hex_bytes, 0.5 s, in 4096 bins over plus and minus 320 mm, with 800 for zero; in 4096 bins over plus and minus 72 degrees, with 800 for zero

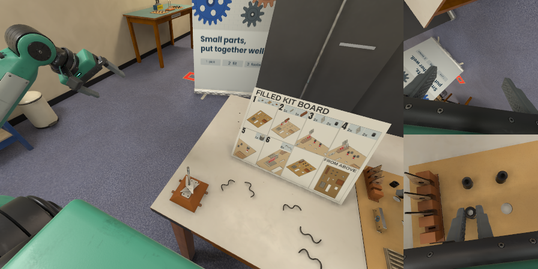R 695 563 286, 23 85 48, 90 0 -44, 18. L -318 289 543, 33 76 56, -83 51 -21, 110. Base. Camera 1384, 0 70 72, 100 0 0

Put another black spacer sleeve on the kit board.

7D77FF8307F58057F9FFD800800800800800800000800800800
